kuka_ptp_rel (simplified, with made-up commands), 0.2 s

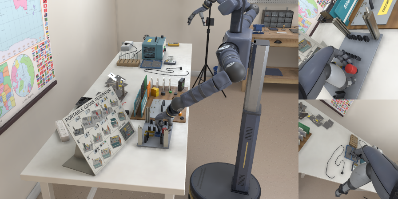R joints 41 123 -12 118 117 -69 19, 361 -410 441, 0 0 -100, 100 0 0, 96, tips 15 -12 123, 21 106 124, 4 106 125, -13 107 122, -28 104 102. L joints 68 106 -103 99 133 -32 -67, 337 543 50, -1 0 -100, -88 47 1, 36, tips 15 -21 125, 24 -72 125, 7 -72 125, -10 -40 64, -22 -40 57. Torso joints 819. Base. Camera -45 1949 909, 29 -86 -42, -95 -32 0

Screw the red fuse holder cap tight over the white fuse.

R: PTP_REL {A1 -0.16, A2 0.05, A3 0.20, A4 0.05, A5 0.02, A6 0.02, A7 0.12}
L: PTP_REL {A1 -8.06, A2 1.10, A3 4.81, A4 4.07, A5 -8.09, A6 9.47, A7 17.37}
L: GRIP(36.4)
L: SET_ring({ring_x 0.0, ring_y 0.1, ring_z 1.0})
